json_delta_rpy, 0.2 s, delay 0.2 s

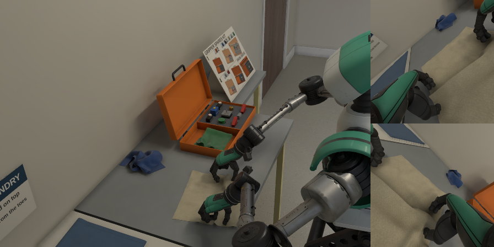R 488 -82 815, 0 0 -100, 96 27 0, 44, tips 15 17 124, 24 76 125, 6 76 125, -9 39 65, -22 39 59. L 437 139 815, 1 -1 -100, -99 -10 -1, 43, tips 15 -18 124, 23 -77 125, 7 -76 125, -10 -41 64, -21 -38 58. Base. Camera 19 1115 1838, 40 -76 -51, -90 -43 -6

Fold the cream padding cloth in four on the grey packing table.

{"right": {"grip": 0.24, "thumb": {"thumb_x": 1.0, "thumb_y": 14.5, "thumb_z": -2.6}, "index": {"index_x": -1.0, "index_y": -6.8, "index_z": -1.0}, "middle": {"middle_x": 0.0, "middle_y": -7.1, "middle_z": -1.7}, "ring": {"ring_x": 0.3, "ring_y": -0.3, "ring_z": -3.6}, "little": {"little_x": 0.8, "little_y": 0.0, "little_z": -3.0}}, "left": {"grip": 0.26, "thumb": {"thumb_x": 0.9, "thumb_y": -14.4, "thumb_z": -3.2}, "index": {"index_x": 0.0, "index_y": 5.9, "index_z": -1.0}, "middle": {"middle_x": -1.0, "middle_y": 6.0, "middle_z": -2.2}, "ring": {"ring_x": -0.1, "ring_y": 0.1, "ring_z": -3.6}, "little": {"little_x": 0.5, "little_y": -0.2, "little_z": -2.4}}}
